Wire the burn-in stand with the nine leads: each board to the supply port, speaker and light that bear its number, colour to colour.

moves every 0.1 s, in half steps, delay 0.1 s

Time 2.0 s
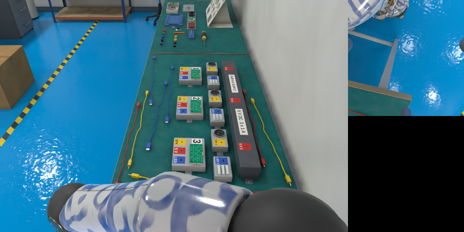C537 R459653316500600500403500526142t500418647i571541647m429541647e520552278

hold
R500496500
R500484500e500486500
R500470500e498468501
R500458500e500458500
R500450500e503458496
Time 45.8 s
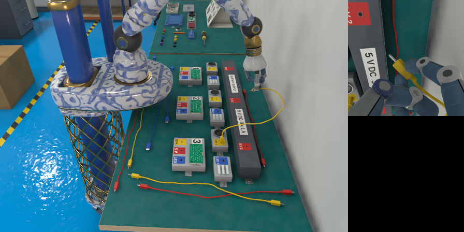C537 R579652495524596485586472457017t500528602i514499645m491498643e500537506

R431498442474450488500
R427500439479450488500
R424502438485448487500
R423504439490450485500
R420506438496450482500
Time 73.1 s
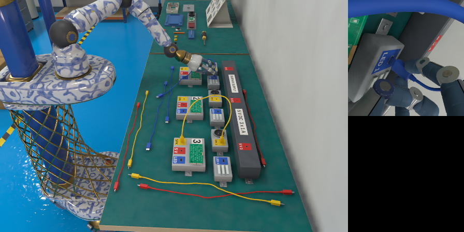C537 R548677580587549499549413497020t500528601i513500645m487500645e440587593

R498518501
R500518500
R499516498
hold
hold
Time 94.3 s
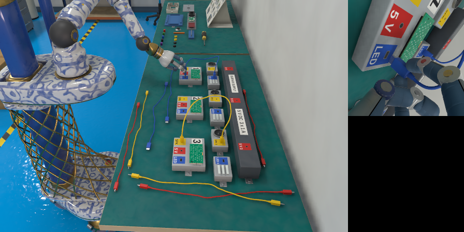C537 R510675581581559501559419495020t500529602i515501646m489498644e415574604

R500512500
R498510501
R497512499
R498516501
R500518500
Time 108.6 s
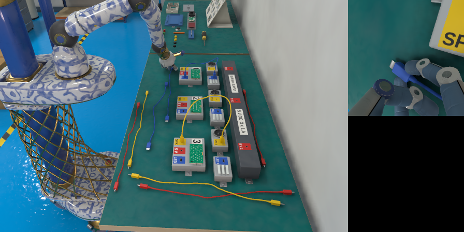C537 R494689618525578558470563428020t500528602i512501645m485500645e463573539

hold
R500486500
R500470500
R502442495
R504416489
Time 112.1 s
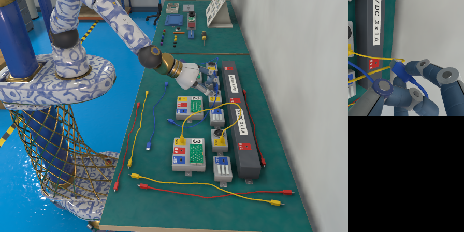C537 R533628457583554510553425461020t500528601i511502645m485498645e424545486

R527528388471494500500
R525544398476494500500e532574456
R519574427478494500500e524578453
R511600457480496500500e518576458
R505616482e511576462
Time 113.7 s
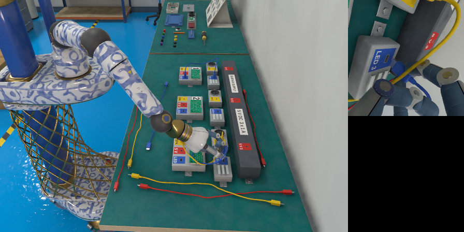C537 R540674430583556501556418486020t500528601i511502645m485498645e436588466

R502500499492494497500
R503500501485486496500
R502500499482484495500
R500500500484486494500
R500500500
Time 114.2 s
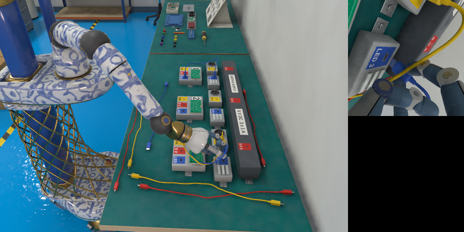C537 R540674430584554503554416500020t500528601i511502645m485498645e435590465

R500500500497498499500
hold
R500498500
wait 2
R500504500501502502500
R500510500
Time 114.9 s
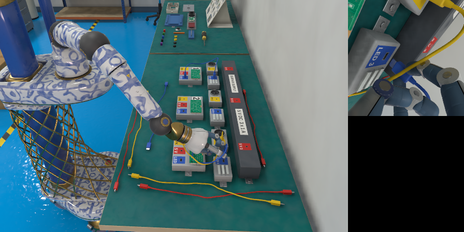C537 R540674430584554503554416503020t500528601i511502645m485498645e435590465

R500512500499502503500
R498512501
R498510501
R500510500
R500512500
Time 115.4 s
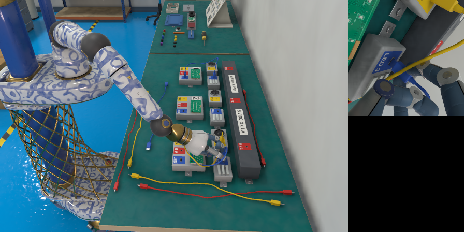C537 R540677430584555502554416503020t500528601i511502645m485498645e436592465

R498516501
R498518501
R498518501e494516492
R500516500e496512497
R501514502e502510499
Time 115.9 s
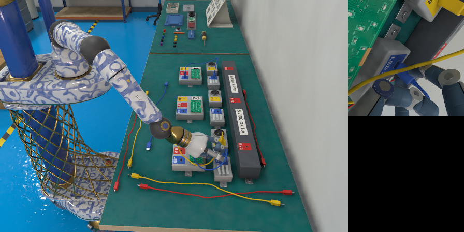C537 R540679429584554502554416503021t500528601i510507645m484501646e435594464

hold
hold
R502516504
R501520506
hold
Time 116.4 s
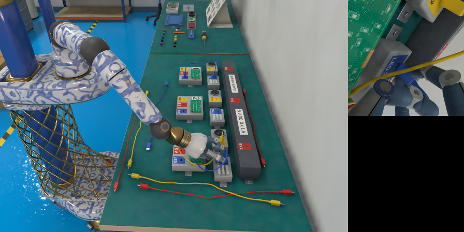C537 R540680430584554502554416503021t500528601i510507645m484502646e435595464

R502512504
hold
hold
Rt500500501i501501498m499502499
Ri509505499m490506499
Ri510505498m490505498
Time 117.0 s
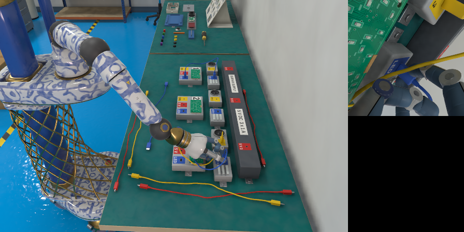C537 R540680430584554502554416503022t500528601i511507645m484503646e435595464

Ri510505498m490505498
Ri507503501m497502501
Ri502501502m503501502
Ri500500503m506501502
Ri498499502m505501501
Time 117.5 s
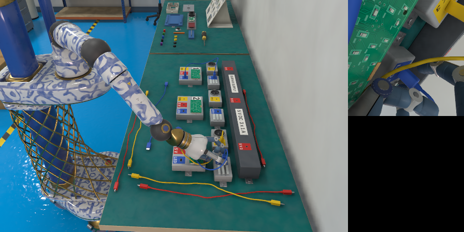C537 R540682430584555502555416502036t500528602i521513644m475509645e435596464

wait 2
Rm501501500
hold
Rm501501501
R494488501
R487474502
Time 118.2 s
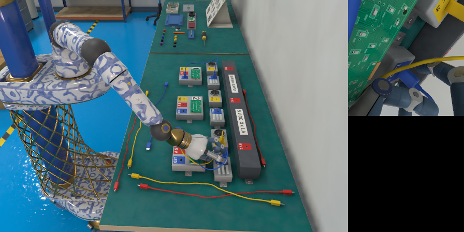C537 R540682430584555502555416502033t500528602i519512646m479511647e435595464

R483458501
R483444501
R486426502
R489412501
R493402499i500500501m500501500
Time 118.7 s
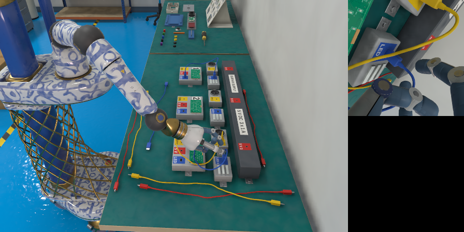C537 R536669430584555502554416502033t500528602i519512646m480511647e431583464

R496400500e488430526
R495402504e486434527
R490410507e485438529
R487422510e484446527
R489440514
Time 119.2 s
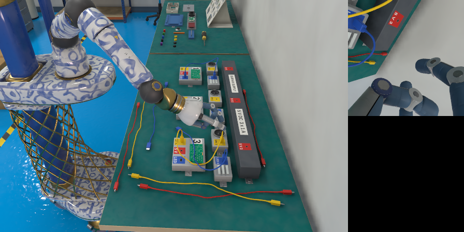C537 R533640431584555502555416503033t500528602i519512647m480512647e426561473

R494466510
hold
hold
hold
hold
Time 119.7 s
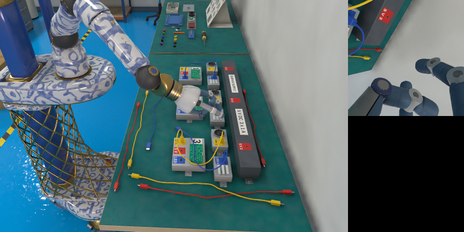C537 R532634433584555502555416503033t500528602i519512647m480512647e425558475

hold
hold
hold
B500495500
B500487500
B500478500
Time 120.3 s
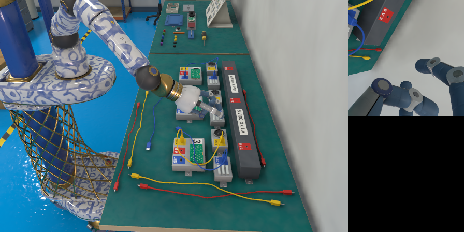C537 R532634432584555502555416503033t500528602i519512647m480512647e425558472

B500470500
B500463500
R499500498 B500458500
B500454500
B500451501
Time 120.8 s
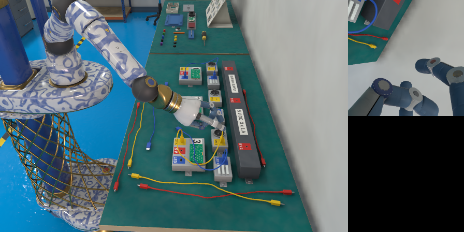C537 R531634415584555502555416503033t500528602i519512647m480512647e424558457

B500450501
B500451500
B500453500
B500457500
B500464500
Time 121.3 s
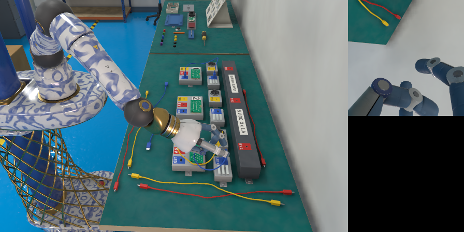C537 R530634389584555502555416503033t500528602i519512647m480512647e423558430

B500471500
B500479500
B500487500
hold
hold
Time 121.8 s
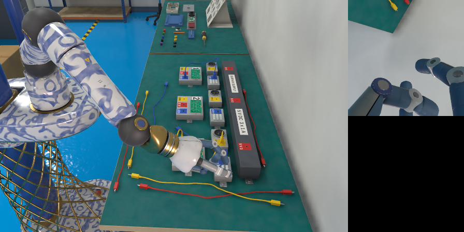C537 R529634374584555502555416503033t500528602i519512647m480512647e422558416

R498504514 B500500500
R495510527
R490516549495502504500
R487522575492504511500
R485518595487508519500
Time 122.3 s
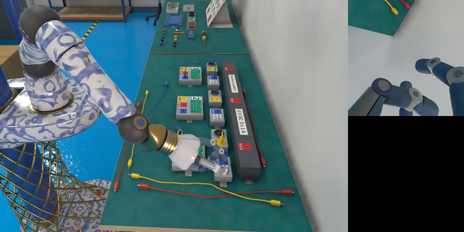C537 R527637382583556500556418504033t500528602i519512647m480512647e420553418

R483508605482512526500
R483502603481518531500
R482502597483522530500
R486496593487526528500
R488486592490534525500
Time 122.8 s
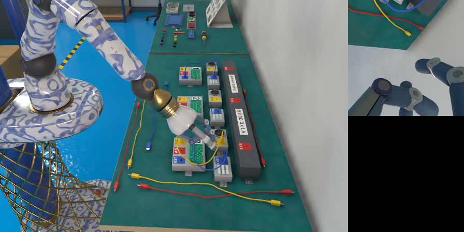C537 R522640408565573479575434505033t500528602i519512647m480512647e427538448

R485484591494542525500e520482621
R490482596501546522500
R489482594510550522500
R490484587520550519500
R490488582528550518500
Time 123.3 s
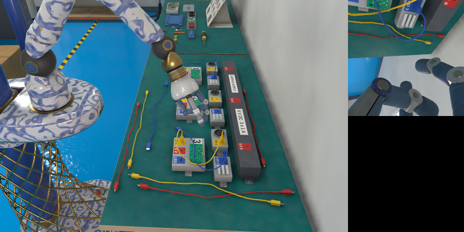C537 R517637430539583461583450476033t500528602i519512647m480512647e429536467

R492492577535546517500
R492496572541544516500
R494502567543542517500
R495508564546538518500
R494516562549534519500
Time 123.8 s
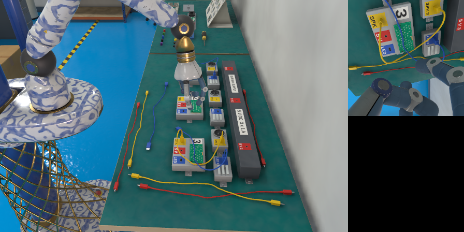C537 R512636454508599485568484428033t500528602i519512647m480512647e435540465

R495526555550532521500
R496542548549530523500
R497560537547528524500
R500576522548524526500
R502590510544520523500
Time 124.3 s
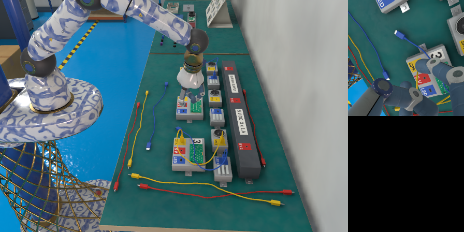C537 R509645469489596525547527416033t500528602i519512647m480512647e443550457

R503606501533514518500
R501610502519508511500
R496602506509504505500
R493582508
R493554508
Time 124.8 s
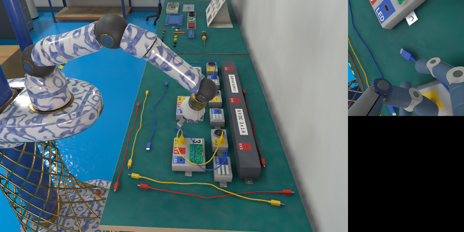C537 R509674472479583551532555423033t500528602i519512647m480512647e456575446

R494530507
hold
hold
hold
R500500500
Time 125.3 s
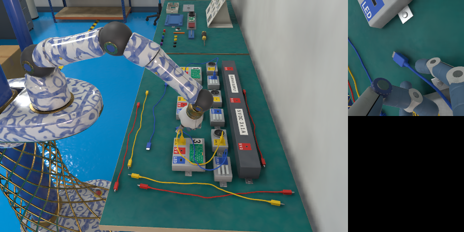C537 R508680473479584550532555423033t500528602i519512647m480512647e457577446

R497502504500496500500
R491508513500486500500
R486512522500478500500
R484512523498476501500
R483514521498480501500
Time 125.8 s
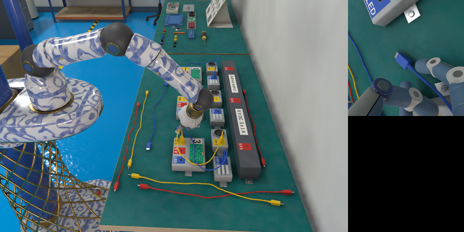C537 R506681476475584548539555426033t500528602i519512647m480512647e458578448

R486518518500488500500
R491520513
R494520507
R498516501
R500508500
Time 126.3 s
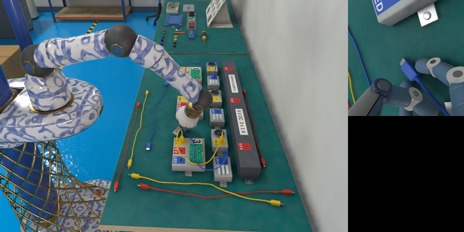C537 R502687480470584545546554430033t500528602i519512647m480512647e460581451

hold
R500500500
Ri501500499m501500499
Ri494496500m511493500
Ri489493500m515491496
Ri485491495m516491494
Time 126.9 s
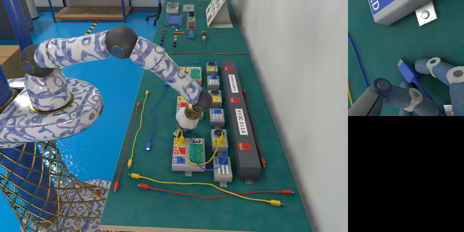C537 R503688480470584545546554430027t500528602i517510647m485509647e460582451

Ri482490491m518490490
Ri480491489m521492487
Ri481494490m521496488
Ri481497491m519499490
Rm518501491
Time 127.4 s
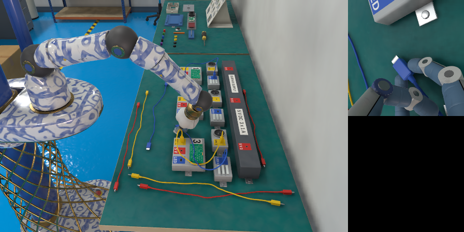C537 R503688480470584545546554430020t500528602i515503647m490499644e460582451

hold
hold
R500486500
R499470498499500498500
R500442496501498493500e479452488
R500418491501492484500
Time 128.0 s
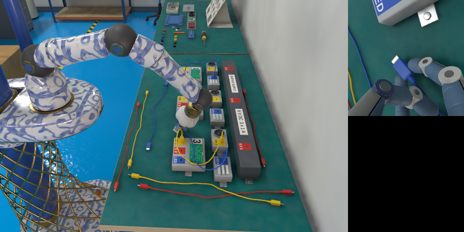C537 R503683480471585545547553430020t500528602i515503647m490499644e458576450

R499404483502484471500
R495402476500478458500
R494404469497474451500
R496412464494472450500
R496426453491470449500
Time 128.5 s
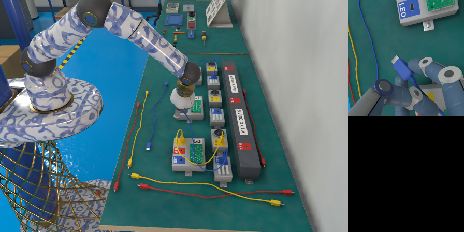C537 R503660474492591541571535439020t500528602i515503647m490499644e444554447

R495442443489470448500
R495460434484470448500
R495476425481470449500
R496492422477470451500
R497506419473470453500
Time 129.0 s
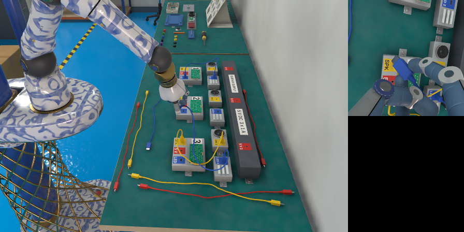C537 R502646458527591532591487461020t500528602i515503647m490499644e422539440

R495522420471472454500
R495538425468472455500
R495560434464476457500
R497578446465478459500
R498584463469482468500
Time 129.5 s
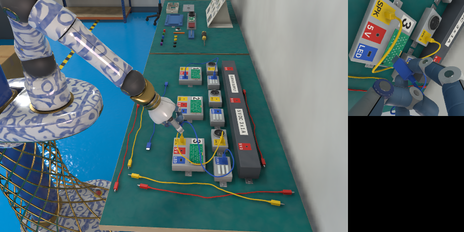C537 R503654436557580518582442496020t500528602i515503647m490499644e410546420

R499580478475488476500
R499564494487494486500
R497542499496498495500
R498520501
hold
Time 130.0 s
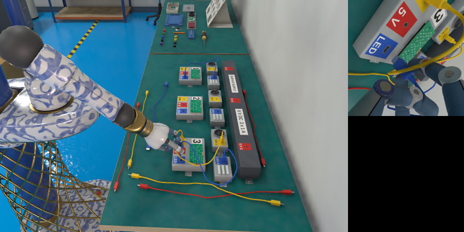C537 R503672430570570511568429515020t500528602i515503647m490499644e411565404

hold
hold
hold
R502512499500498500500
R504520498
R504518498500498500500
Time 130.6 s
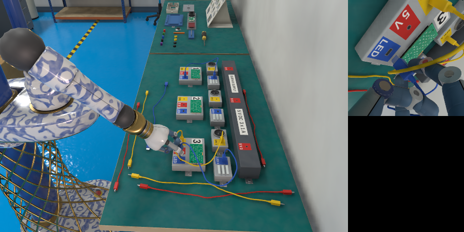C537 R503674430570570512569429515020t500528602i515503647m490499644e412566404

R502514499
R500510500
R500510500
R499512498
R497516499
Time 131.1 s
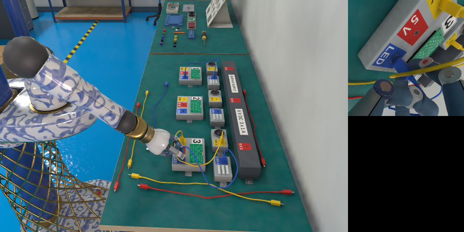C537 R503678430570570512568429516020t500528602i515504647m489499644e413570402

R497518499500500500500
R498516501
R498514501
hold
hold
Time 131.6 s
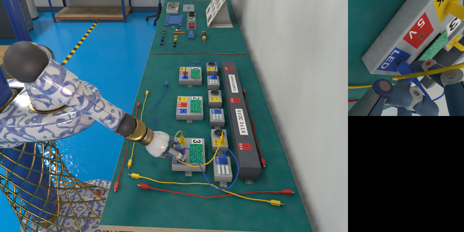C537 R503680430571570512568428516021t500528602i515508647m489503644e413572401

hold
hold
hold
Ri507504500m491505499
Rt500500499i511507500
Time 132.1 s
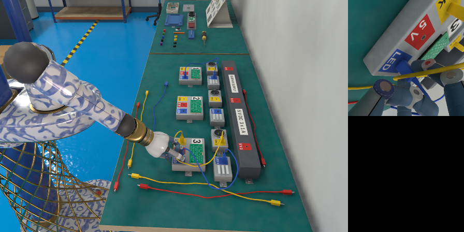C537 R503680430571570512568428516021t500528602i515508647m489503644e413572401

Ri511506499m491506498
Ri507504500m489507500
Rt500500501i499500500m495504502
Ri496498500m499502503
Ri495498500m503501503
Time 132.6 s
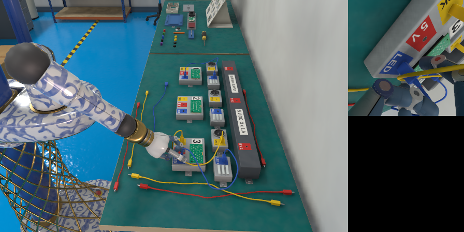C537 R503681430570570512568429516038t500528601i525514647m477511643e413573401

Rm503500502
hold
hold
hold
R493490499
R481478498
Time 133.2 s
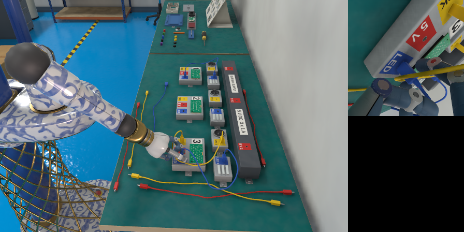C537 R503681430570570512568429516033t500528602i520512647m480511646e413572401

R464458495
R453440500503500501500
R451432528511506504500
R459434559521512508500
R477450586528516513500
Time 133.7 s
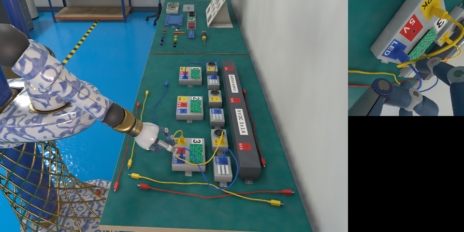C537 R492666433569571513570429510033t500528602i520512647m480511646e401557406

R490468600533518518500
R497480605535522519500
R498486603538524520500
R499490600539524521500
R500494598538526524500
